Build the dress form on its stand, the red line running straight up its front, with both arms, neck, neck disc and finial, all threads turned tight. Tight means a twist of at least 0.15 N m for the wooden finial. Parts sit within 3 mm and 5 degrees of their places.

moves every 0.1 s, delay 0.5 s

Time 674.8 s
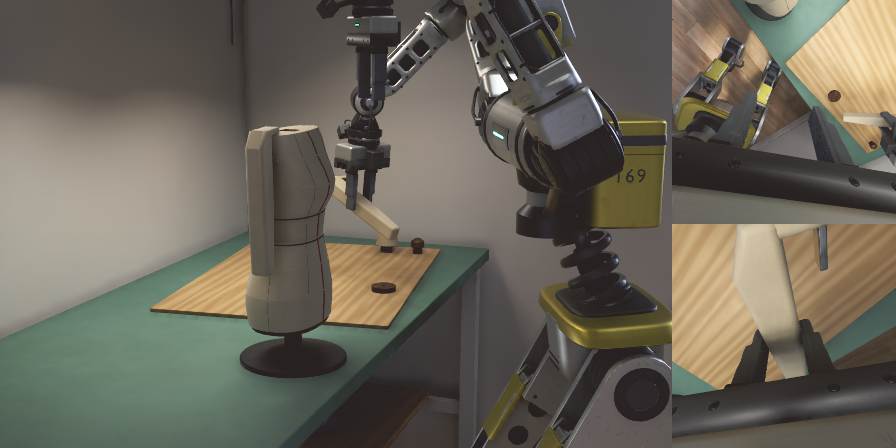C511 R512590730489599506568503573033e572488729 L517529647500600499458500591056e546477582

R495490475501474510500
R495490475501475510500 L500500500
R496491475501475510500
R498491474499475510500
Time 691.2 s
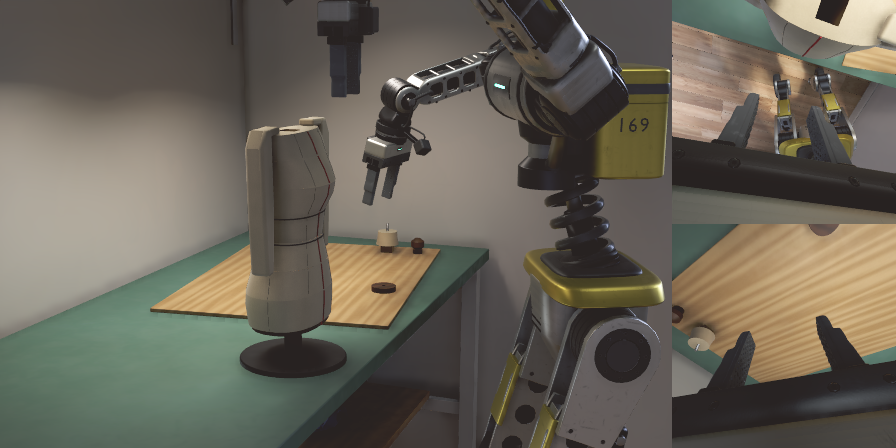C511 R524589738479596518441502419066e602512747 L505525596500600500545500589052e537475529

R517523539503512504500 L507516478500534499500e509520479
R514524531502510503500 L505521483500534500500
R508521520502506502500 L503526490500534500500
R503516508 L502529495499534500500
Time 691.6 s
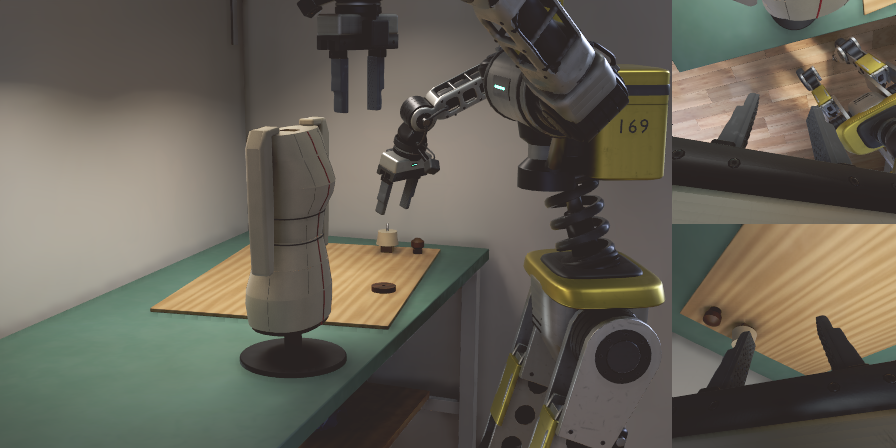C511 R532598758477593528426502433066e609511744 L509529583499600500583500556052e541483517

R501508502 L501531497499534500500
R500502500 L501532497500533500500
R500500500 L501532496500533500500e500515494
L501531496500534500500e500514495
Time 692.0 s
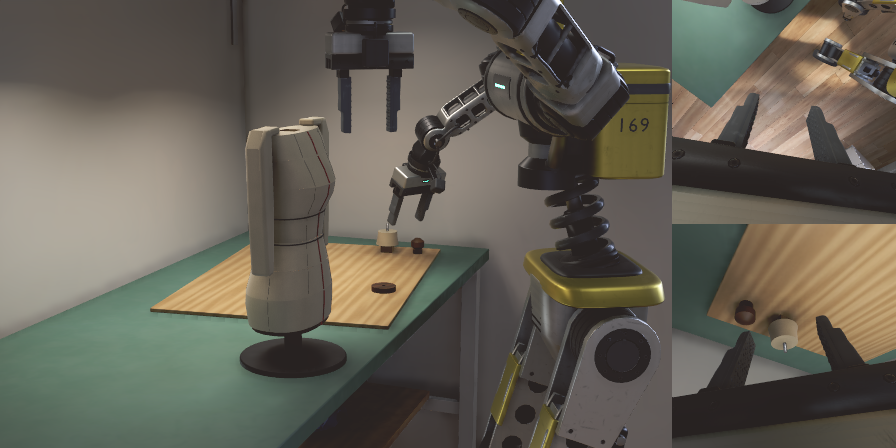C511 R540608774478591535416500446066e608514745 L512537574499600501600500507052e544493509

L501531497500534500500e499516495
L501532497500534500500e499516496
L501532496500534500500e500515496
L501531496500533500500
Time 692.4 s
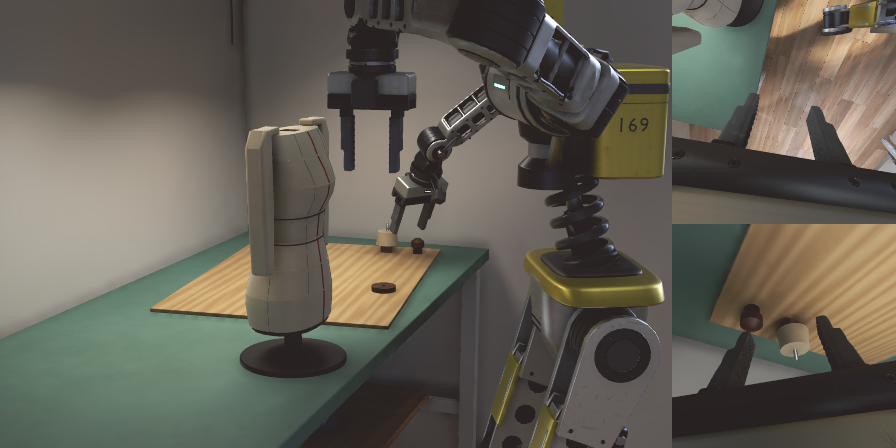C511 R540611775477590536416500446066e607515745 L513551573500600500590500457052e542501507

L501530497500532500500
L501528497500530500500
L501521498500523500500
L501513498500515500500
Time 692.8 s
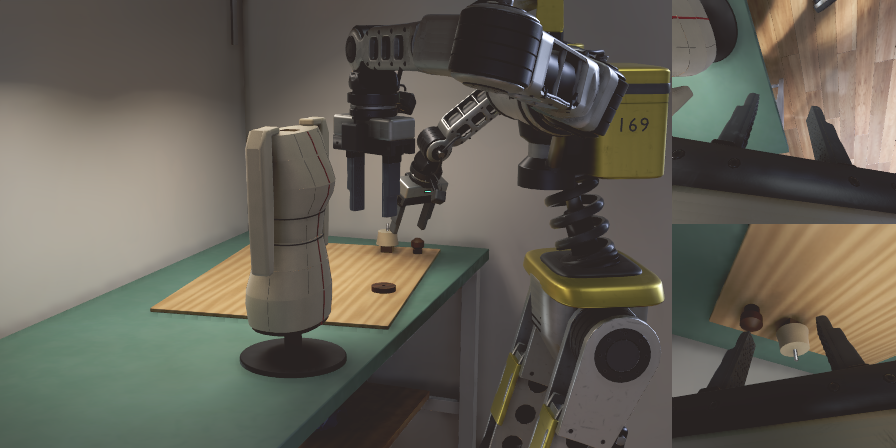C511 R540611775477590536416500446066e607515745 L513565571500600500557500418052e542508505

L500506499
hold
L500499500500500500500
L500499500
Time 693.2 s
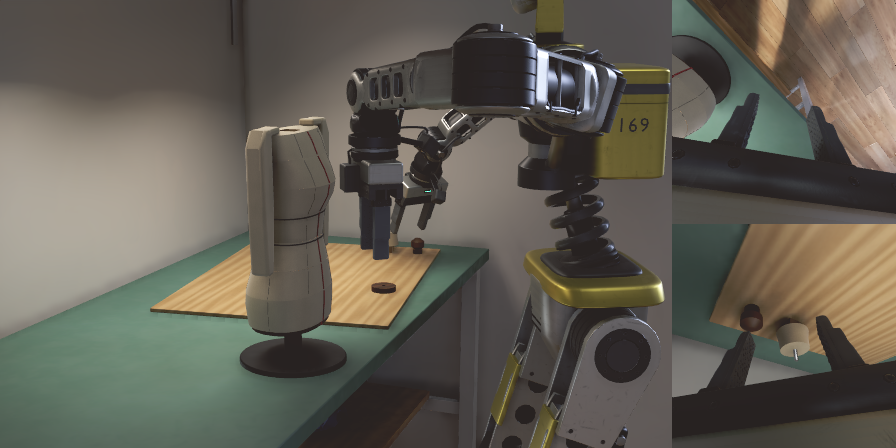C511 R540611775477590536416500446066e607515745 L513578570500600500514500401052e542513504

hold
R500500501499500499500
R498500505497500498500
R494500509494500496500
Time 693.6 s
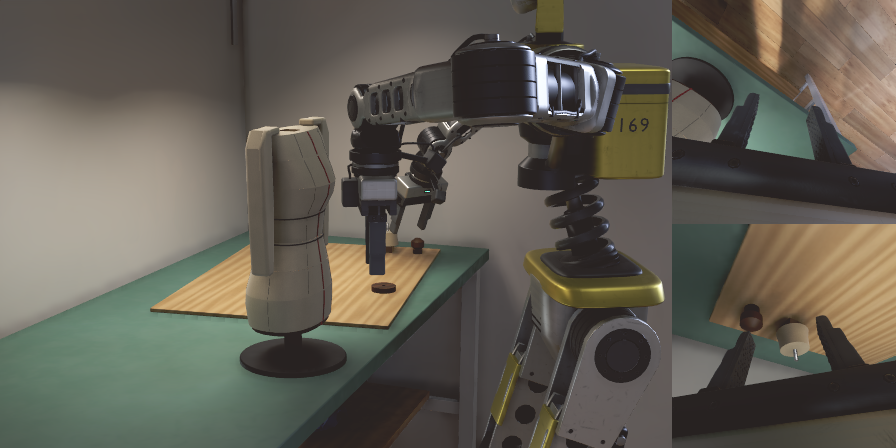C511 R540611775477590536416500446066e607515745 L514580569500600500504500400052e542514504

R490499514490500493500
R488499518487500491500
R486498518486501491500
R486498518486500492500
